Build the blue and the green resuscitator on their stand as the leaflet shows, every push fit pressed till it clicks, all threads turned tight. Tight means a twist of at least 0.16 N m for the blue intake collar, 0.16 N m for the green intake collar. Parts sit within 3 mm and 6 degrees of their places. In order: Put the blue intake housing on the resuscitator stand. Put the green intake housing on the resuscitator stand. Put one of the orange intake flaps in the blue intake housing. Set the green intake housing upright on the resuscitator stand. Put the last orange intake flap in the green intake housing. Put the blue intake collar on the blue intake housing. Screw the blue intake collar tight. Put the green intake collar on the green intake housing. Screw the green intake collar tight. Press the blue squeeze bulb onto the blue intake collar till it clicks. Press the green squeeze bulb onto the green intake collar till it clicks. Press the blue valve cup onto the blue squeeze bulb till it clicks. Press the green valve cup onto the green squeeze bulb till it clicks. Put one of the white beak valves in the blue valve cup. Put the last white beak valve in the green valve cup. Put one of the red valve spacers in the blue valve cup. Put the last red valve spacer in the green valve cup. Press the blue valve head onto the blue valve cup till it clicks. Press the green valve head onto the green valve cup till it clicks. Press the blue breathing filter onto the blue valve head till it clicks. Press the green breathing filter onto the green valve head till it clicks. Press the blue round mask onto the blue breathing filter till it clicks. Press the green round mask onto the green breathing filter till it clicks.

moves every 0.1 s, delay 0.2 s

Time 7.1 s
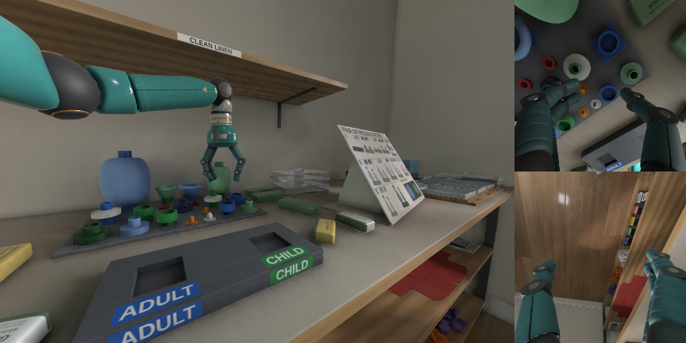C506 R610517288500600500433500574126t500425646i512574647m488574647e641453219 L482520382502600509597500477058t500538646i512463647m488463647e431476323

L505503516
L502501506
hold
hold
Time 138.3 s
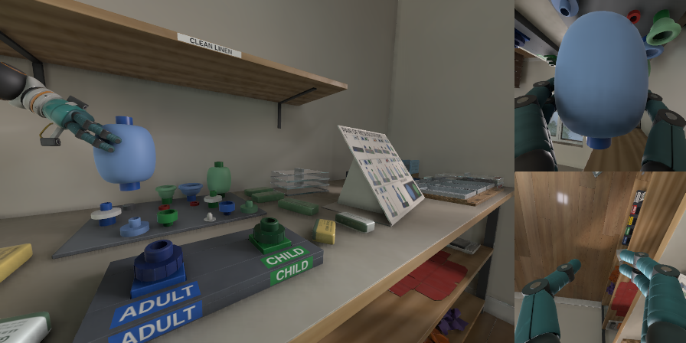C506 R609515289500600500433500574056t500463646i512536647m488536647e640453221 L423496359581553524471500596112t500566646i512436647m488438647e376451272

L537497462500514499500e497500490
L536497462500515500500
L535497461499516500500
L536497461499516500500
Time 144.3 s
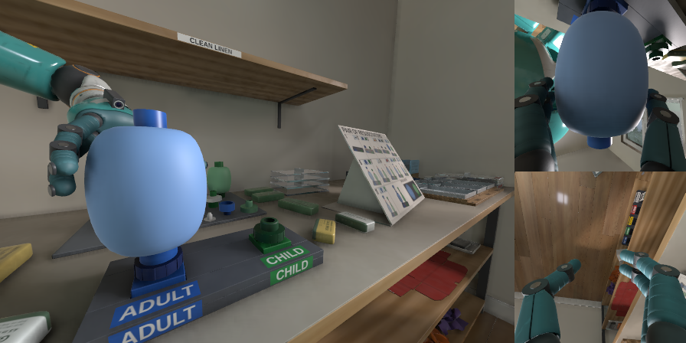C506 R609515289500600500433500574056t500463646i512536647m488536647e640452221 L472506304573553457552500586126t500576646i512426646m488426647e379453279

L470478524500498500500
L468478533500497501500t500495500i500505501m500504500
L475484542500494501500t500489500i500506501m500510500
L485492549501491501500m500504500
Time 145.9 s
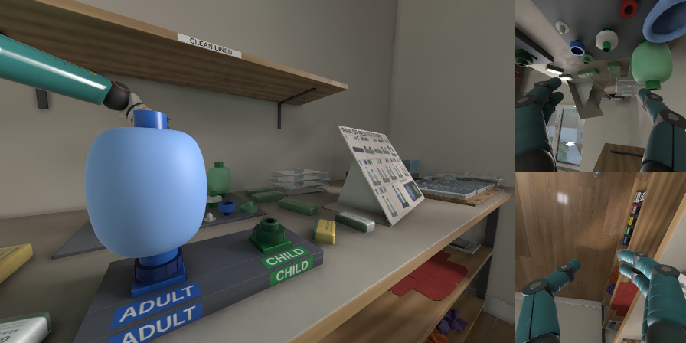C506 R609515289500600500433500574056t500463646i512536647m488536647e640453221 L456503384572565523469501595111t500565646i512437647m488437647e391459299

L503509544498478503500
L502508534499484503500
L501504519500491502500
L500501506
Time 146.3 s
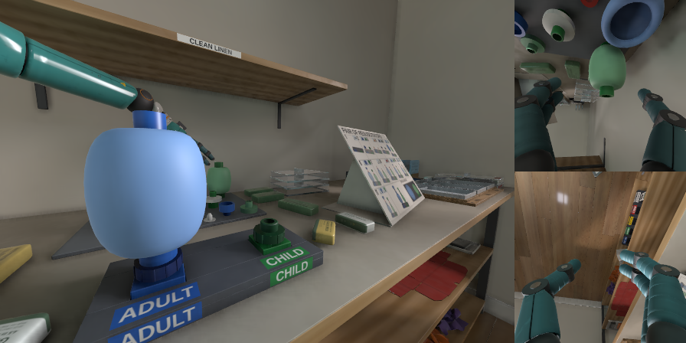C506 R609516289500600500433500574056t500463646i512536647m488536647e640453221 L457508404555570545436501576111t500565646i512437647m488436647e399459306

hold
hold
L500500500
hold
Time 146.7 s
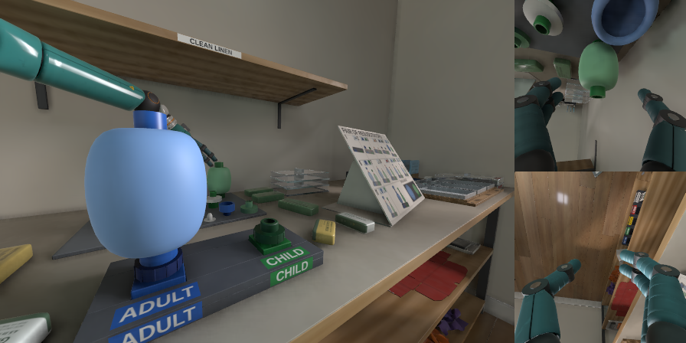C506 R609515289500600500433500574056t500463646i512536647m488536647e640453221 L457509408552571548432500573111t500565646i512437647m488436647e403459309

hold
L510512506t500495500i500502500m500502500
L519524513t500484502i500511502m500511502
L523530518499500500500t500495501i500503501m500503501
L521528519t500488501i500509501m500510501
L516521514t500505499i500499499m500500499
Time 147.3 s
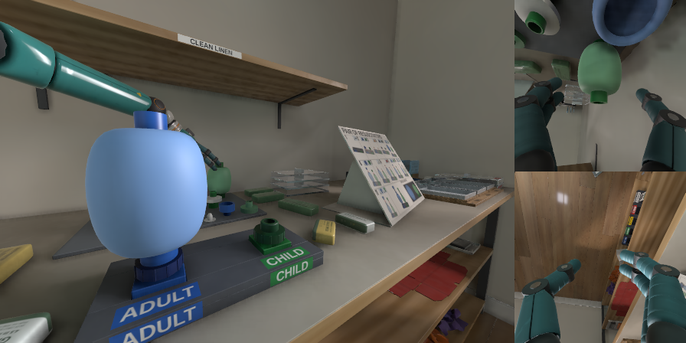C506 R609515289500600501433500574056t500463646i512536647m488536647e640453221 L461514410552571548432500573103t500559646i512440647m488439647e406462312

L509513509t500503499i500501499m500501499
L504506504t500508499i500501499m500501499
L502502501m500503499
Lt500503499i500503499m500504499
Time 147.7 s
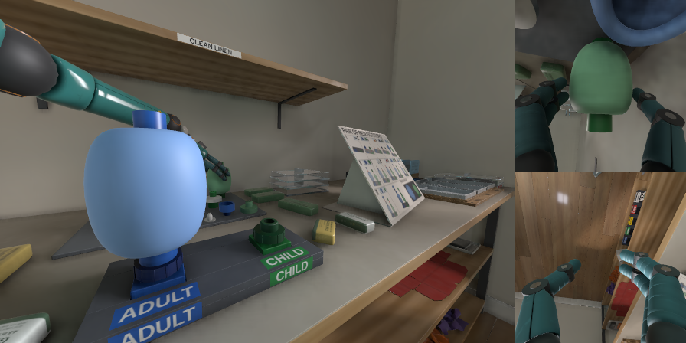C506 R609515289500600500433500574056t500463646i512536647m488536647e640453221 L468523417552571548432501573095t500557647i512444647m488444647e416469318

Li500504500m500504500
L500500501i500504500m500505500
Li500505500m500506500
Li500505500m500505500
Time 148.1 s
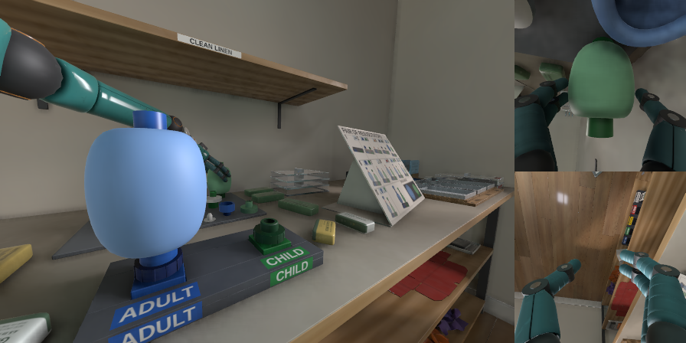C506 R609515289500600500433500574056t500463646i512536647m488536647e640453221 L468524417552571548432501573096t500561646i512447647m488448646e417469318

Lt500497500i500501500m500501500
L499500500t500482501i500510500m500510500
Lt500469499i500519499m500520499
Lt500463496i500526497m500526497
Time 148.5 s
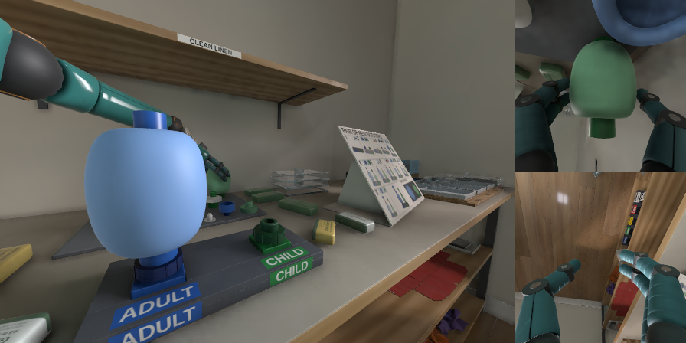C506 R609515289500600500433499574056t500463646i512536647m488536647e640453221 L468524417552571548432501573092t500561645i512451647m488453646e417469319

Li500527497m500526497
Lt500463494i500530496m500530495
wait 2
Lt500464495i500531496
L500499500
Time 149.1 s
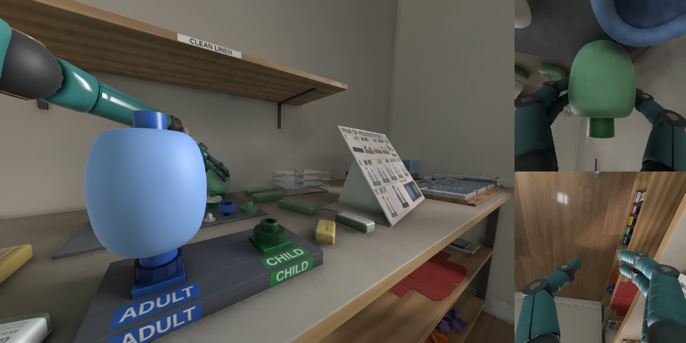C506 R609515289500600500433500574056t500463646i512536647m488536647e640453221 L468524417552571548432501573083t500553645i512452647m488454646e417469318

L500494500
L501485499
L502474496500502500500
L504467489500506500500
L510467477500513500500
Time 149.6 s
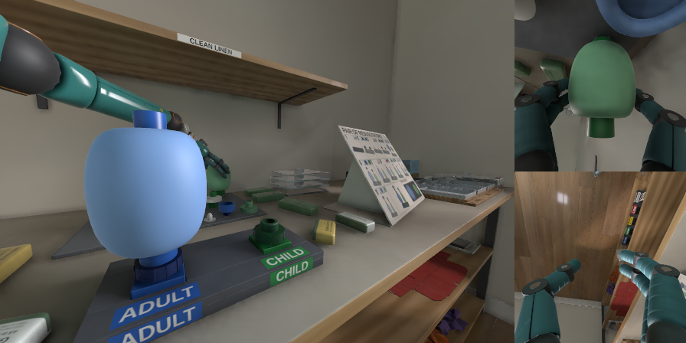C506 R609515289500600500433500574056t500463646i512536647m488536647e640453221 L468519417552571548432501573083t500553645i512452647m488454646e417468318

L516473465500519500500
L520479459500523500500
L521483456500525500500
L522487454500527500500
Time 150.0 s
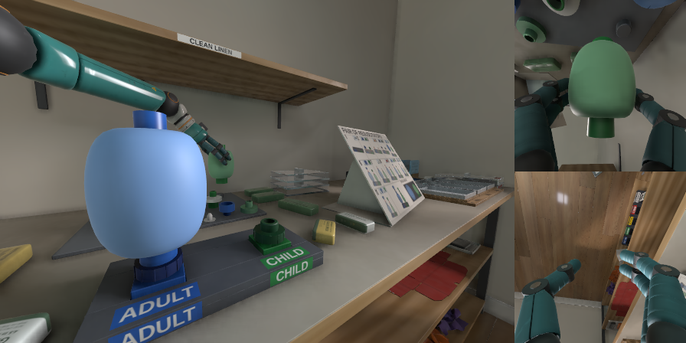C506 R609515289500600500433499574056t500463646i512536647m488536647e640453221 L474506405561571535450500586083t500553645i512452647m488454646e412461315

L523490453500527500500e496495496
L523493453500525500500
L524496452500524500500
L523497452500522500500
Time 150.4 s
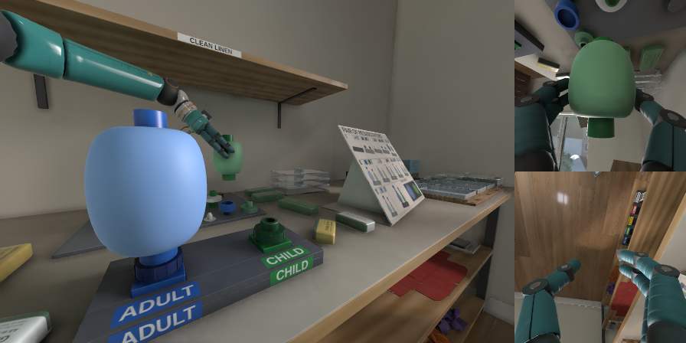C506 R609515289500600500433500574056t500463646i512536647m488536647e640452221 L484500384570571510487500599083t500553645i512452647m488454646e408459312

L523499453499521500500
L523500453499520500500
L523501452500520500500
L522502452500520500500
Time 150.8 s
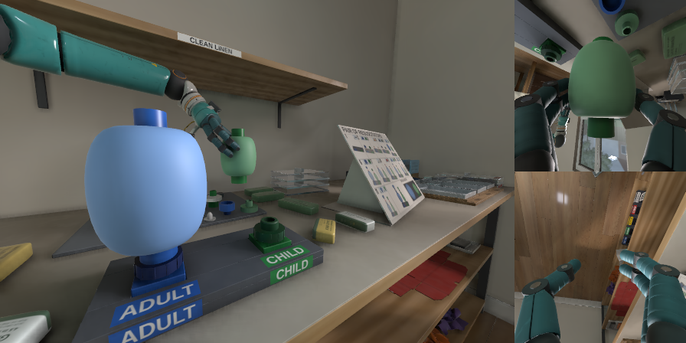C506 R609515289500600501433499574056t500463646i512536647m488536647e640452221 L494499362569571486520500598083t500553645i512452647m488454646e407458312

L522504452500521500500e508500505
L523507453500523500500e514500508
L522509455500523500500
L517510462500520500500
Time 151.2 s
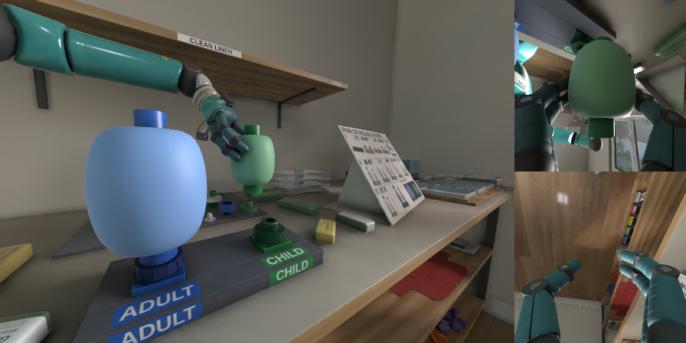C506 R609515289500600500433500574056t500463646i512536647m488536647e640453221 L504501340561571466550499587083t500553645i512452647m488454646e408459313

L512507472500515500500
L506504485500508500500
L503502496500503500500
L500500500
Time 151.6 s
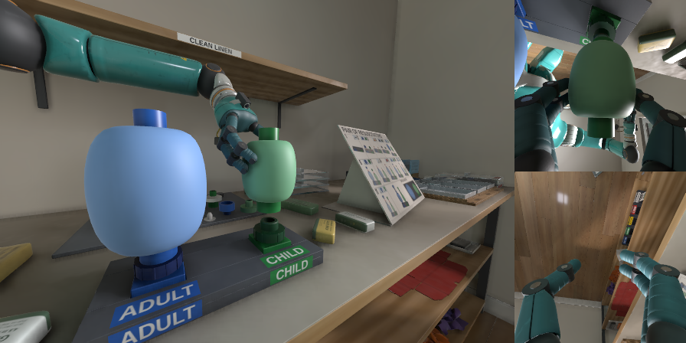C506 R609515289500600500433500574056t500463646i512536647m488536647e640453221 L510504324550571451571499570083t500553645i512452647m488454646e415460317

hold
hold
L500501500
L500508501
L500515502499500501500
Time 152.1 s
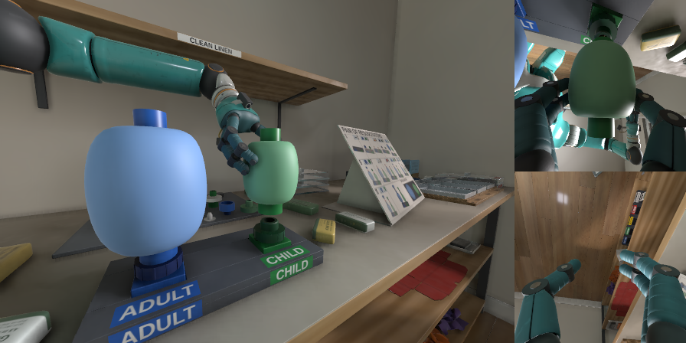C506 R609515289500600500433500574056t500463646i512536647m488536647e640452221 L510505324549572450572499569083t500553645i512452647m488454646e416460317

L500515501
L500512500
hold
L500502500
